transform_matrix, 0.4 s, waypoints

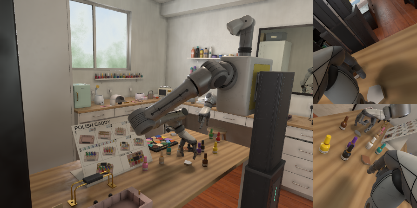R 408 -256 127, -1 3 -100, -9 100 3, 73, tips 9 -10 133, 16 112 134, 7 47 81, -11 43 71. L 259 137 55, -3 -1 -100, 95 31 -3, 34, tips 13 -17 134, 16 -85 136, 6 -47 80, -11 -43 71. Base. Camera -408 1081 579, 70 -69 -19, -70 -71 3
right matrix: -0.996 -0.089 -0.009 0.408 -0.089 0.996 0.026 -0.256 0.007 0.027 -1.000 0.127; gripper: 0.073; thumb: 0.009 -0.010 0.133; index: 0.016 0.112 0.134; middle: 0.007 0.047 0.081; ring: -0.011 0.043 0.071
left matrix: -0.307 0.951 -0.027 0.259 0.952 0.307 -0.007 0.137 0.002 -0.028 -1.000 0.055; gripper: 0.034; thumb: 0.013 -0.017 0.134; index: 0.016 -0.085 0.136; middle: 0.006 -0.047 0.080; ring: -0.011 -0.043 0.071
base: 0.000 0.000 0.000

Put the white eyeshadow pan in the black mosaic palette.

right matrix: -0.996 -0.089 -0.009 0.407 -0.089 0.996 0.025 -0.255 0.007 0.025 -1.000 0.127; thumb: 0.009 -0.009 0.133; ring: -0.011 0.043 0.072
left matrix: -0.298 0.954 -0.028 0.259 0.954 0.298 -0.006 0.138 0.003 -0.028 -1.000 0.018; index: 0.016 -0.085 0.135; ring: -0.011 -0.043 0.072
